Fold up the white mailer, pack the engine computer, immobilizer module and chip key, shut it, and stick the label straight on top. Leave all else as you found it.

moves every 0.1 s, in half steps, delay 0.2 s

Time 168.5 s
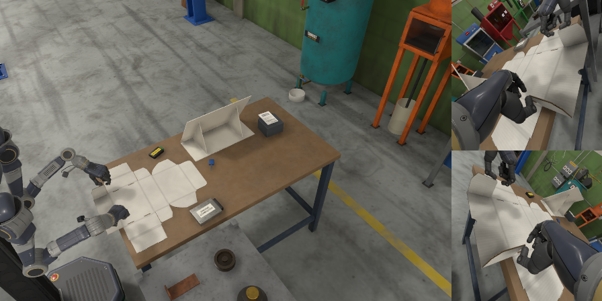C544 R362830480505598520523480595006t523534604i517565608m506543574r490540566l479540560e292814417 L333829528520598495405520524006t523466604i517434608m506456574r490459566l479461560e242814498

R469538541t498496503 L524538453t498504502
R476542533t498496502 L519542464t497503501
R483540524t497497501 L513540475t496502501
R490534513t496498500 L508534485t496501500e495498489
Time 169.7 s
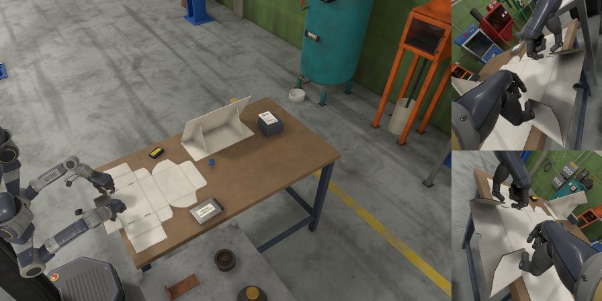C544 R358828486505598520523479595012t516528607i517565608m506543574r490540566l479540560e291814416 L337828522520598496405521523012t516473607i517434608m506456574r490459566l479461560e241814498

R562468457 L491466573
R570480470 L507480577
R572484474 L511484578
R555488479 L507486559
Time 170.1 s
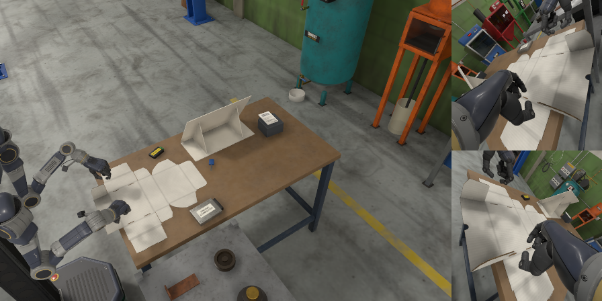C544 R371820476505598520523479595011t517528606i517565608m506543574r490540566l479540560e306815413 L334819537520598495405521524011t517472607i517434608m506456574r490459566l479461560e251815507

R526492489 L501492526
hold
L496498498
hold
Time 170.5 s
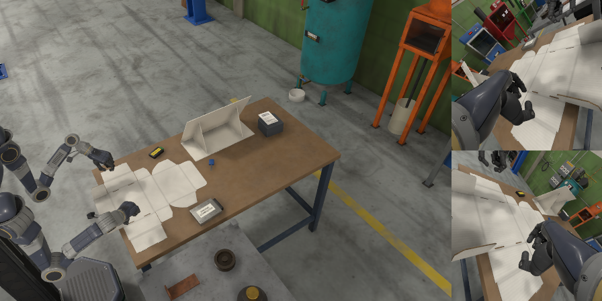C544 R378818474505598520523479595011t517528606i517565608m506543574r490540566l479540560e314814411 L335818545520598495405521524011t517472607i517434608m506456574r490459566l479461560e255815512

hold
L500500500
R498502500 L500500500
R498502500 L500500500
